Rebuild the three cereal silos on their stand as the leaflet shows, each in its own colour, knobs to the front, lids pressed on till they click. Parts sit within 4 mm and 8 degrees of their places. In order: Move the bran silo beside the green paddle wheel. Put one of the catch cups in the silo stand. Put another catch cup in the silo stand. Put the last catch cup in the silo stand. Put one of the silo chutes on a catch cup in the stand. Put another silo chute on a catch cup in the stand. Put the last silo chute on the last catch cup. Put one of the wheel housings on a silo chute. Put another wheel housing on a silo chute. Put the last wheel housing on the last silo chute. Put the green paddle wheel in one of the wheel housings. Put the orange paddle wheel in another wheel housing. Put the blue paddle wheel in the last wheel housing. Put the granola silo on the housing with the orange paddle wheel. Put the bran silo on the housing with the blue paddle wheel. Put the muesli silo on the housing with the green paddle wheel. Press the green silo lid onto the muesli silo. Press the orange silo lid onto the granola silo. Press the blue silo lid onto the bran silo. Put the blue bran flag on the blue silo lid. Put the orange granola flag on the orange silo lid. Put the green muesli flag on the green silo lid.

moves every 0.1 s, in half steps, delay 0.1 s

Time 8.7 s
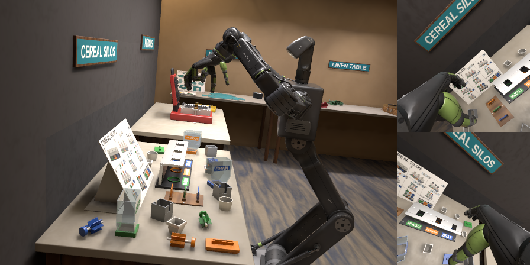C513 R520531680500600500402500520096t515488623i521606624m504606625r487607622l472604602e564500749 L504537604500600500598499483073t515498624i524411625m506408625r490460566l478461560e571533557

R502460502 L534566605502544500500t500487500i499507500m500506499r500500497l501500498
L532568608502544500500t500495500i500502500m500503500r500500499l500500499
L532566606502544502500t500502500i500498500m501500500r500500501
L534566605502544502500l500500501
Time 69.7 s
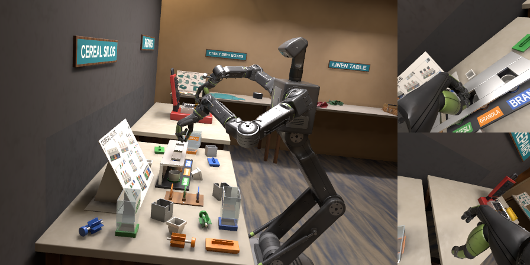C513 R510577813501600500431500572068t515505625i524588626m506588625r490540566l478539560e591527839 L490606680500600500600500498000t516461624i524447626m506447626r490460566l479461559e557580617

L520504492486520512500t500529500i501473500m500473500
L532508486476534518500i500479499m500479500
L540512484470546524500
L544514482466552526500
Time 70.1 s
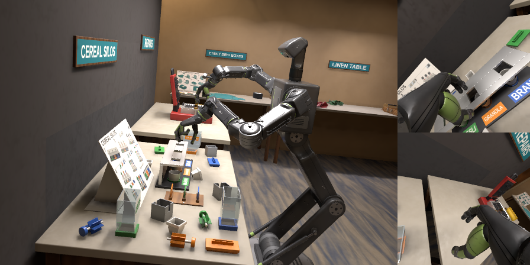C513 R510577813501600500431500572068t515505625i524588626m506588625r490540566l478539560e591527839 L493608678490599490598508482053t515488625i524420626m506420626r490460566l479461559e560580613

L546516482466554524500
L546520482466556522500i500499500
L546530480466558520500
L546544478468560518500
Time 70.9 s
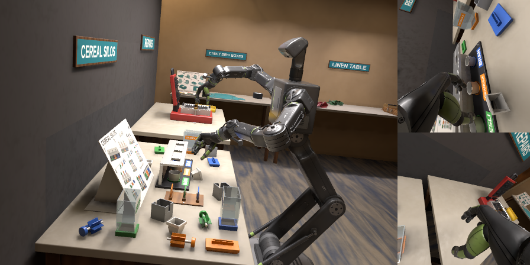C513 R510577813500600500431500572068t515505625i524588626m506588625r490540566l478539560e591527839 L510623669443578475545505411061t515491624i524415625m506415625r490460566l479461559e582575592

L518530490492524504500
L508512496
hold
L500498502500500500500
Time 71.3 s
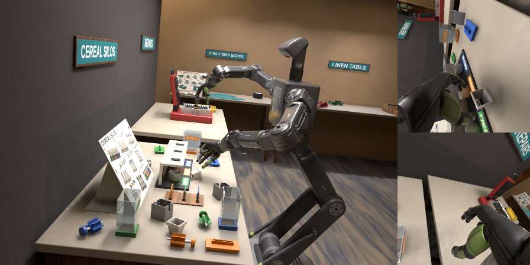C513 R510577813501600500431500572068t515505625i524588626m506588625r490540566l478539560e591527839 L514631666435574482526500404061t515491624i524415625m506415625r490460566l479461559e587573589

hold
hold
L500508496t500499500i500501500m500501500
L496522492e496504504
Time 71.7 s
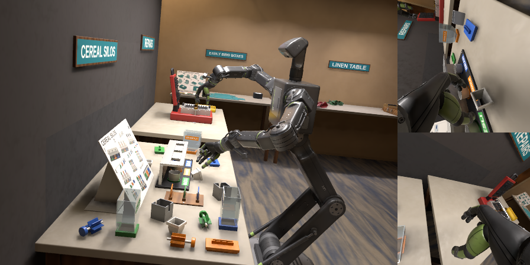C513 R510577813501600500431500572068t515505625i524588626m506588625r490540566l478539560e591527839 L514631667435574482526499404061t515491624i524415625m506415625r490460566l479461559e587573589

L494534490500498500500
L490540490
L490540492
L490532494
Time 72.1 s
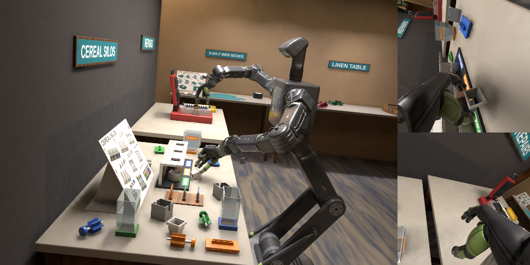C513 R510577813501600500431500572068t515505625i524588626m506588625r490540566l478539560e591527839 L512638665435574481527499404060t515491624i524416625m506416625r490460566l479461559e586575590

L494522496
L496514498
hold
hold
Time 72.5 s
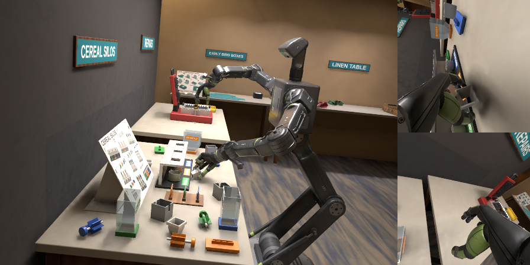C513 R510577813500600500431500572068t515505625i524588626m506588625r490540566l478539560e591527839 L510644664435574481527500404060t515491624i524416625m506416625r490460566l479461559e586578592

hold
hold
Lt500495500i500505500m500505500
hold
Li500505500m500505500
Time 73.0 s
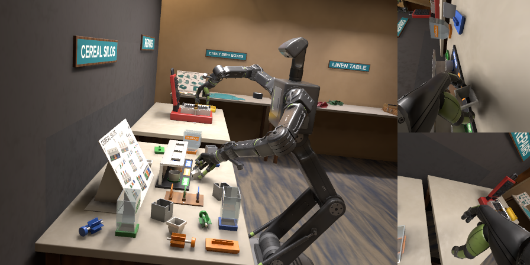C513 R510577813500600500431500572068t515505625i524588626m506588625r490540566l478539560e591527839 L510644664435574481527500404055t515488625i524419625m506419626r490460566l479461559e586578592

Lt499496500i500505500m500505500
Lt499496500i500505500m500505500
Lt500496500i500505500m500505500
Lt500496500i500505500m500505500
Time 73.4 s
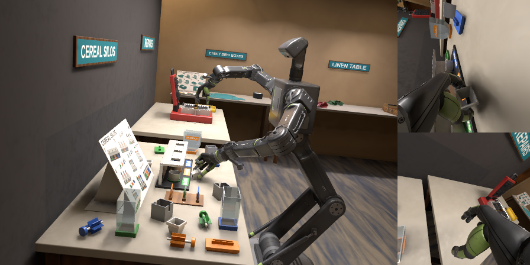C513 R510577813501600500431500572068t515505625i524588626m506588625r490540566l478539560e591527839 L510644664435574481527500404044t515484625i524425625m506425625r490460566l479461559e586578592

Lt500496500i500505500m500505500
Lt500501500i499500500m500506500
Lt500499500i500501500m500501500
Lt501489498i500505499m500503498r500500499l500499499
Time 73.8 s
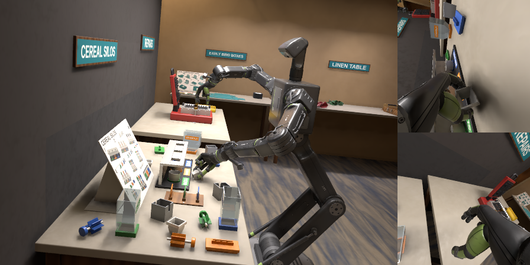C513 R510577813501600500431500572068t515505625i524588626m506588625r490540566l478539560e591527839 L510644664435574481527500404039t515483625i523428625m506431626r490460566l479461559e586578592

Lt502479496i499509498m500506497r500500497l500500498
Lt502474493i499512497m500511496l501500497
L502492500500498500500t502477494r500500497l501500497
L504482502502494496500t502477494i499513497m499512496r500500497
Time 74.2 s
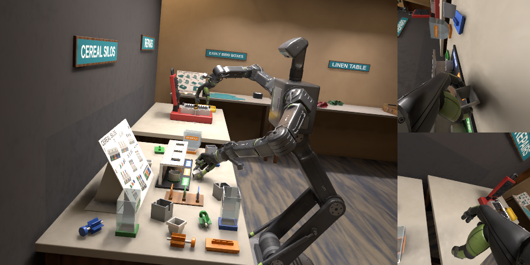C513 R510577813501600500431500572068t515505625i524588626m506588625r490540566l478539560e591527839 L510644664435574481527499404034t515478624i524429625m507431625r490460563l479461557e586578592

L504470506506486486500i498513497r500500497l500500498
L508462512510478476500r500500497l500500498
L512460520516468468500
L514466522520460462500r500499497l500499498
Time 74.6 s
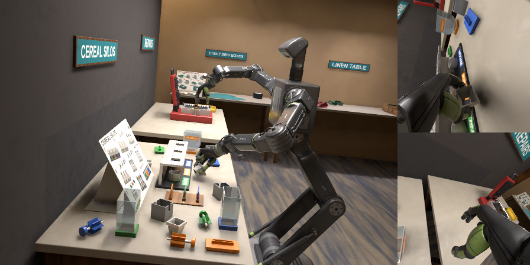C513 R510577813500600500431500572068t515505625i524588626m506588625r490540566l478539560e591527839 L511638666448583478540500408033t515479624i523429625m506431625r490460560l479461554e583576592

L514476522524458458500
L516484520528458460500
L516490518532458464500r499499499l500499499
L518494518534458466500e498502502
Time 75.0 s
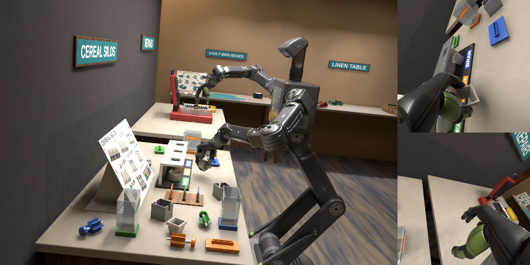C513 R510577813501600500431500572068t515505625i524588626m506588625r490540566l478539560e591527839 L516634671482597485566500425033t515479624i523429625m506431625r490459557l479460552e578576594

L518496516538456470500
L518498514540456472500r500499499l500499499
L522504514542458476500
L522510514542458480500
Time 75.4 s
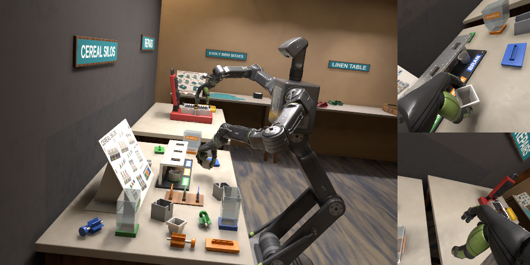C513 R510577813500600500431500572068t515505625i524588626m506588625r490540566l478539560e591527839 L521634676506599512587501451033t515479624i523429625m506431625r490458556l478458551e580577594

L522516512542460484500
L520520512540464488500
L516516510530474492500
L512512506518484494500
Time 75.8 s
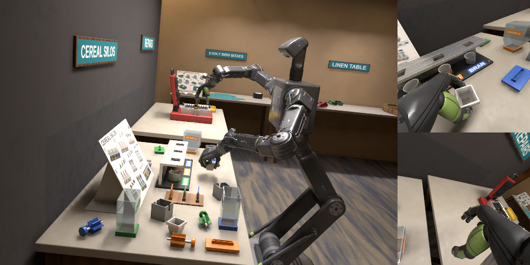C513 R510577813500600500431500572068t515505625i524588626m506588625r490540566l478539560e591527839 L525638680509590543598501478033t515479624i523429625m506431625r490458556l478458551e589582592

L506506502510492498500
hold
hold
hold
L502504498500500502500
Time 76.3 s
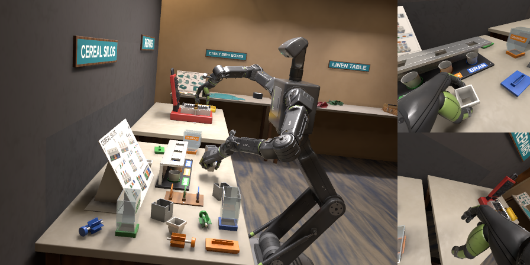C513 R510577813501600500431500572068t515505625i524588626m506588625r490540566l478539560e591527839 L526639681508587549599500483033t515479624i523429625m506431625r490458556l478458551e592584592

L504512498502500504500
L504516500504500504500
L502514500506500504500
hold
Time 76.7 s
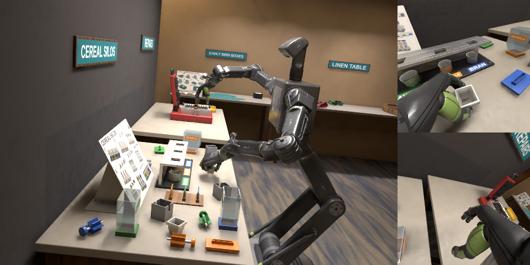C513 R510577813501600500431500572068t515505625i524588626m506588625r490540566l478539560e591527839 L526642681506586551599503483033t515479624i523429625m506431625r490458556l478458551e593585593

L502500498
Lt501477494m500511497r500499499
hold
hold
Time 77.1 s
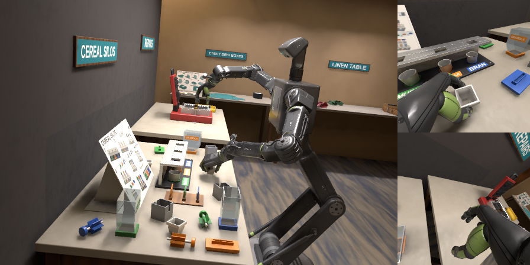C513 R510577813500600500431500572068t515505625i524588626m506588625r490540566l478539560e591527839 L526642681506585552599504483033t515479624i523429625m506431625r490457556l478458551e594586593

L502502500
L502506500
L502508500
L502510498
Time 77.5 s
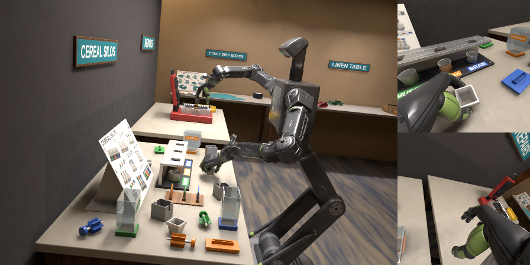C513 R510577813500600500431500572068t515505625i524588626m506588625r490540566l478539560e591527839 L526643681506585552599504483033t514479624i523429625m506431625r490457556l478458551e594586593

L502510498
L502510498
L502508500
L502498500
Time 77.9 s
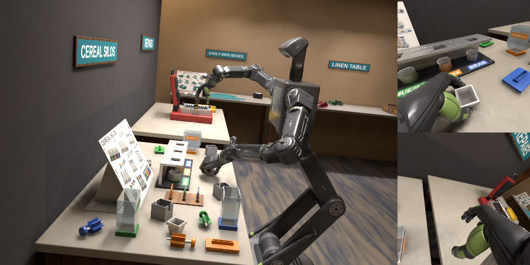C513 R510577813500600500431500572068t515505625i524588626m506588625r490540566l478539560e591527839 L526645681506585552598504483033t515479624i524430625m506431625r490457556l478458551e594587593

hold
hold
hold
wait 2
L502498498t502483496i499509498m500508497
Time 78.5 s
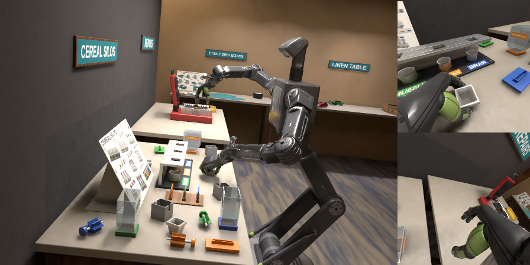C513 R510577813501600500431500572068t515505625i524588626m506588625r490540566l478539560e591527839 L526645681506585552599504483033t514479624i524430625m506431625r490457556l478458551e594587593

Lt500495499i500503499m500502499
Lt500501500i500499500m500499500
Lt500503500i500496500m500497500
Lt500505500i500495500m500494500r500500501
Lt501513500i500486500m500483500r500501502l500501501
Lt501510500i500489500m500487500r500502506l501502505
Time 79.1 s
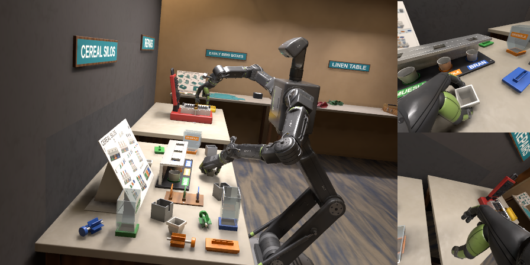C513 R510577813500600500431500572068t515505625i524588626m506588625r490540566l478539560e591527839 L526645681506585552599504483041t514482624i524426625m507428625r490457556l478458551e594587593

Lt501505500r500501504l500501504
Li500499500r500503504l501501506
Lr500502504
L502494498l501501503
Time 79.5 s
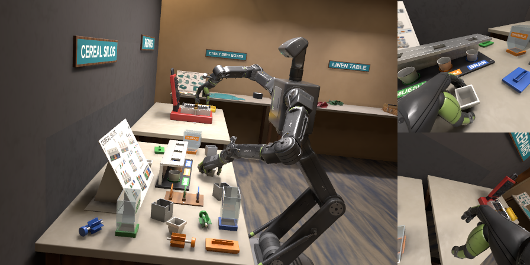C513 R510577813500600500431500572068t515505625i524588626m506588625r490540566l478539560e591527839 L526645681506585552599504483061t515491624i524415625m507415625r490459561l478460556e594587593

L500486496
L500474494r500499501l500500501
L500456490496500500500r500499501
L500444490490500502500r500499501
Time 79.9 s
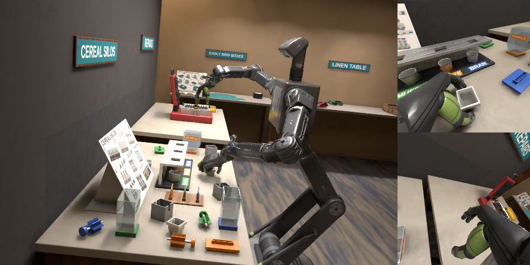C513 R510577813501600500431500572068t515505625i524588626m506588625r490540566l478539560e591527839 L526643681506585552599504483061t515491624i524415625m507415625r490461564l479461559e594585592

L500444498476500502500r500500501
L502452510460500504500r500500501
L504460522446500506500
L506470524440500506500e418528561
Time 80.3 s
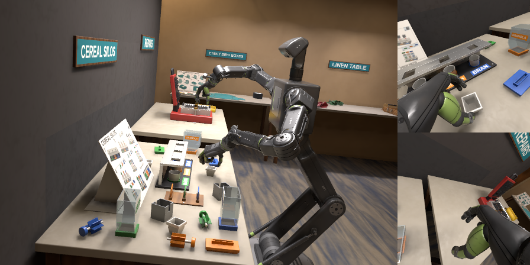C513 R510577813500600500431500572068t515505625i524588626m506588625r490540566l478539560e591527839 L526632680504593536598503483061t515491624i524415625m507415625r490460566l479461559e590583593

L506478520452500504500
L504484512468500504500
hold
L502498500496500500500
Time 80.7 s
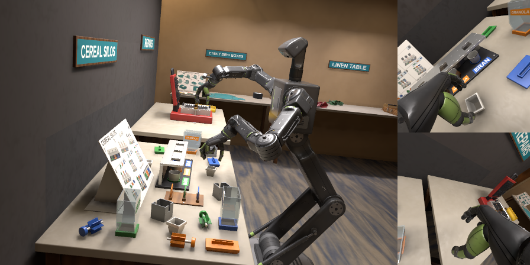C513 R510577813501600500431500572068t515505625i524588626m506588625r490540566l478539560e591527839 L526627682500600502598501483061t515491624i524415625m507415625r490460566l479461559e576588604

hold
L502498500
L502502500t500499500i500501500
L504518498500502500500t500493500i500504500m500503500r500500499l500500499
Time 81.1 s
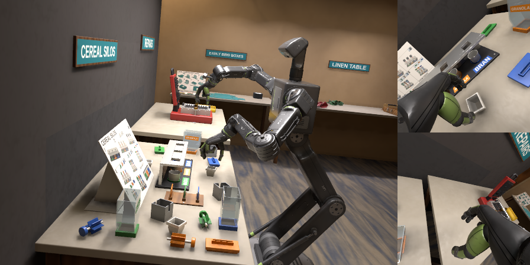C513 R510577813500600500431500572068t515505625i524588626m506588625r490540566l478539560e591527839 L526627682500600500598500483061t515491624i524415625m507415625r490460566l479461559e575588605

L506536496500504500500t500499500i500501500m500501500r499500500l501500500
L506548496t500492500i500504500m500505500r500500499l500500499
L504552496502504500500t500501500i500500501m500501500r500500501l500500501
L504540498i500499500
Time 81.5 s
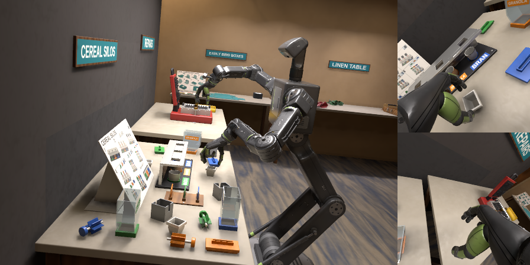C513 R510577813501600500431500572068t515505625i524588626m506588625r490540566l478539560e591527839 L527632682500600500598500481056t515488624i524418625m507416625r490460566l479461559e578590604

L502524498i500499500
hold
hold
L502498498t500499500i500501500m500501500
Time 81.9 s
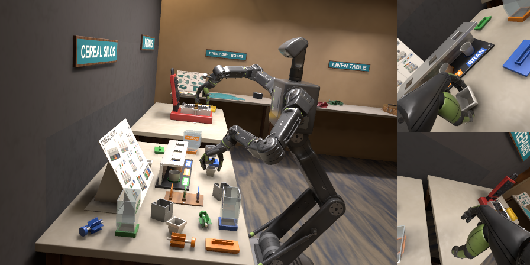C513 R510577813500600500431500572068t515505625i524588626m506588625r490540566l478539560e591527839 L527640682500600500598500480055t515488624i524418625m507418625r490460566l478461560e580592604

Lt500495500i500505500m500505500
hold
Lt500495500i500505500m500505500
Lt500501500i500505500m500505500
Lt500497500i500502500m500502500r500500499l500500499
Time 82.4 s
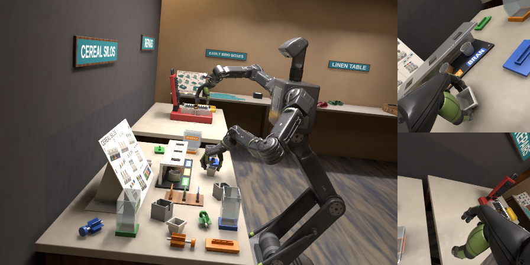C513 R510577813501600500431500572068t515505625i524588626m506588625r490540566l478539560e591527839 L527640682500600501598500480048t515485624i524422625m507422625r490460566l478461560e580592604

Lt500489499i499504500m500503499r500500498l501500498
Lt501481497i499506499m499505498r500500497l501500497
Lt501482497i499507499m499507498r500500497
L502492498t501482497i499510498m500510498r500500497l501500497
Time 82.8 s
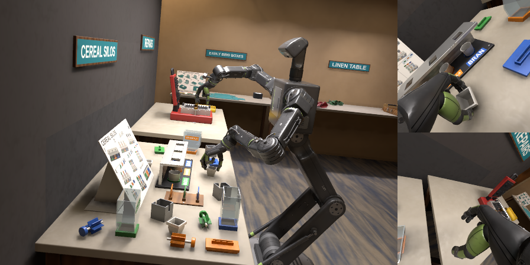C513 R510577813501600500431500572068t515505625i524588626m506588625r490540566l478539560e591527839 L527640682500600500598500480046t515484624i523423626m506423625r490460564l479461558e580592604

L504484498500498500500m500510498r500500497
L502462498500496500500r500500497l500500498
L498436498500494500500r500500497l500500498e478478498
L484416494500492500500
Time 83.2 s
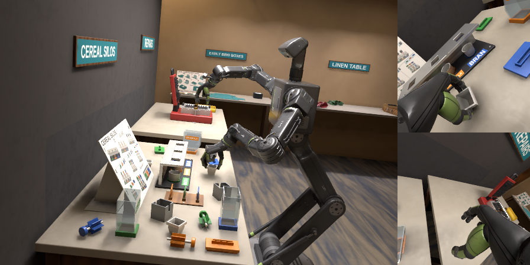C513 R510577813501600500431500572068t515505625i524588626m506588625r490540566l478539560e591527839 L527636682500600500598500481045t515483624i523424625m506424625r490460561l479461555e579591604

L462404492500488500500r500499498l500499498
L438406494500488500500
L418416495498490500500
L404432495498490500500i500509499r500499498l500499498
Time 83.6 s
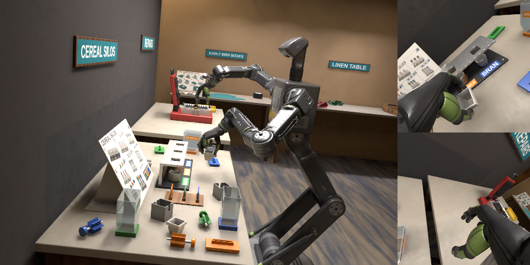C513 R510577813500600500431500572068t515505625i524588626m506588625r490540566l478539560e591527839 L519617681500600500599500489045t515484624i523424625m506424625r490460558l479460553e570584606

L396450495500492500500
L396472493500494502500e458476532
L400494493500494502500r499498499l500499500e464482534
L418506495500494502500
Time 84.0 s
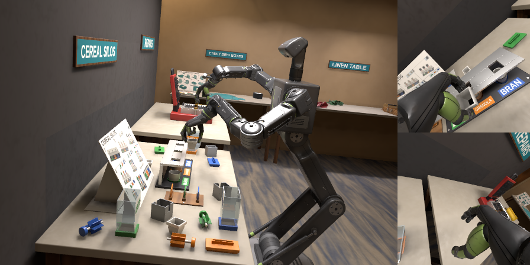C513 R510577813501600500431500572068t515505625i524588626m506588625r490540566l478539560e591527839 L497606680500600500600499495045t515483624i524424626m506424625r491459556l478459551e559578613

L444510496
L472508498
L492504498
hold
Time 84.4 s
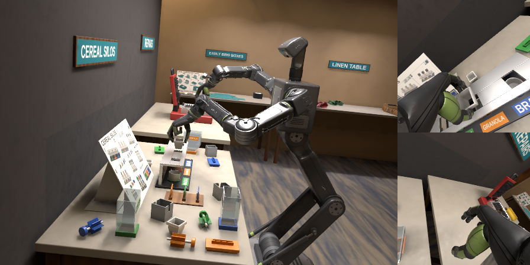C513 R510577813501600500431500572068t515505625i524588626m506588625r490540566l478539560e591527839 L484607680500600500600500497045t515483624i524424626m506424625r490457556l478458551e555577619

hold
hold
L502500498
L504508498498498502500
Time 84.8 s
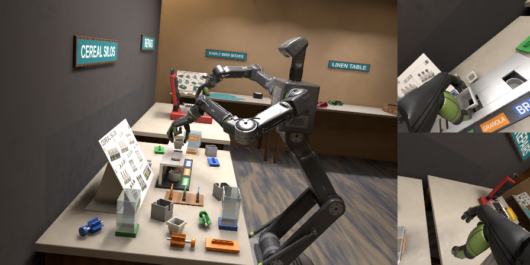C513 R510577813500600500431500572068t515505625i524588626m506588625r490540566l478539560e591527839 L483608680500600500600500497045t515483624i524424626m506424625r490457556l478458551e555577619

L506516496494498504500
L506520498
L504522498498500502500
L502528498
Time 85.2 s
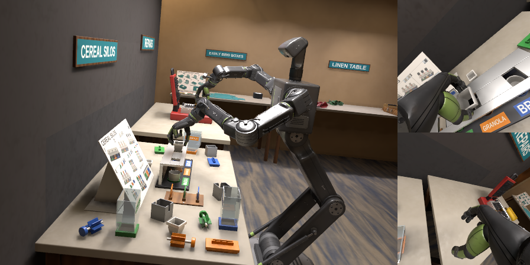C513 R510577813501600500431500572068t515505625i524588626m506588625r490540566l478539560e591527839 L484612679498600497600502498045t515483624i524424626m506424625r490457556l478458551e556579619

L502534498
L502528498
L502516498
hold
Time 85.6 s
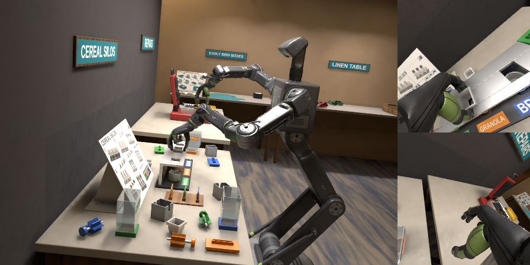C513 R510577813501600500431500572068t515505625i524588626m506588625r490540566l478539560e591527839 L484618679497600497600502498045t515483624i524424626m506424625r490457556l478458551e557582619

hold
hold
L502500498t502486498i499507499m500507499
Lt501495500i500502500m500502500
L502498498t500501500i500499500m500499500
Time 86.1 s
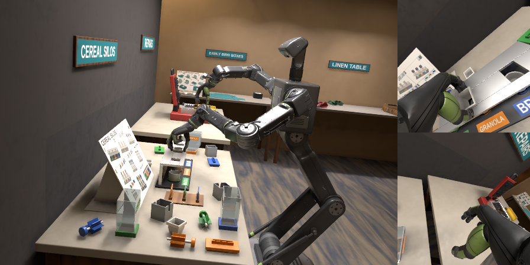C513 R510577813500600500431500572068t515505625i524588626m506588625r490540566l478539560e591527839 L484618679498600497600502498045t515483624i524424626m506423625r490457556l478458551e557582620

Lt500503500i500497500m500497500
L502488498t500505500i500495500m500495500
L504474494t500507500i500493500m500494500r500502504l501502503
L512454482500502500500t500504500i500496500r500501504l500501503
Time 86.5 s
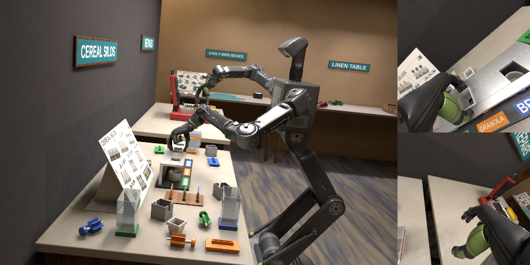C513 R510577813501600500431500572068t515505625i524588626m506588625r490540566l478539560e591527839 L484618679498600497600502498052t515487624i524420626m506420626r490457556l478458551e557582620

L524440466502508500500m500498500r500502507l500501504e510470458
L540444438502514500500l500501502
L555462414502520500500r500501505l500500502
L565484400502524500500r500500502l501502503
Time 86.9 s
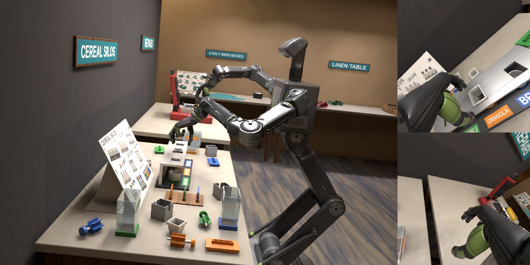C513 R510578813501600500431501572068t515505625i524588626m506588625r490540566l478539560e591527839 L488607672497600497600502493060t515491624i524416626m507416626r490460563l478460555e560577610

L569504394502526498500r500500502
L569520396500526498500l501501503
L567532400500524498500
L565546404502524498500
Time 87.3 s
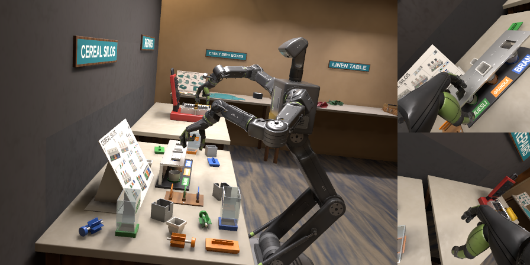C513 R510577813500600500431500572068t515505625i524588626m506588625r490540566l478539560e591527839 L503608650498600499597502474060t515491624i524416626m507416626r490460566l479461558e582570590

L563556406502522498500
L557560414500520498500
L550558426500518498500
L534546446500512498500
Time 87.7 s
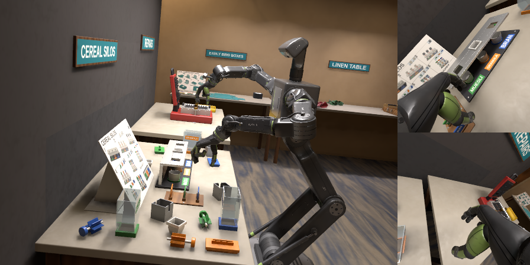C513 R510577813500600500431500572068t515505625i524588626m506588625r490540566l478539560e591527839 L516620629499600500591501458060t515491624i524416626m507416626r490460566l479461559e603558580

L522530468500508500500
L510514486
hold
L502498502
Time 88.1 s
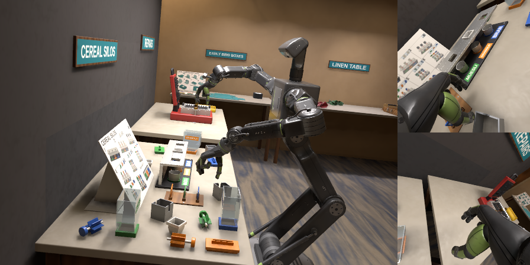C513 R510577813501600500431500572068t515505625i524588626m506588625r490540566l478539560e591527839 L521627621499600501588501452060t515491624i524416626m507416626r490460566l479461559e607554579

hold
hold
B501504500
B503512500
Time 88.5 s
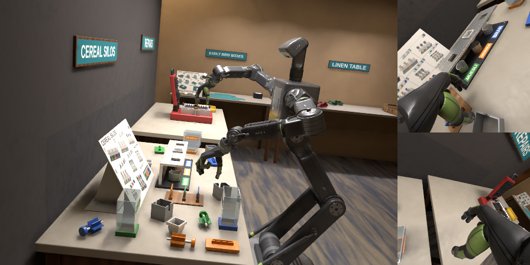C513 R510577813501600500431500572068t515505625i524588626m506588625r490540566l478539560e591527839 L521627621500600500588501452060t515491624i524416626m507416626r490460566l479461559e607554579

B506522499
B508530499
L500504490 B510538499
B512545499
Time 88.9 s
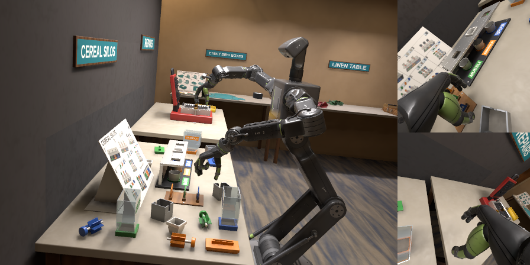C513 R508577806500600500431501572068t515505625i524588626m506588625r490540566l478539560e588527831 L519627614499600500588501452060t515491624i524416626m507416626r490460566l479461559e605554570

B514550498
B515555498
B516559499
B516561499
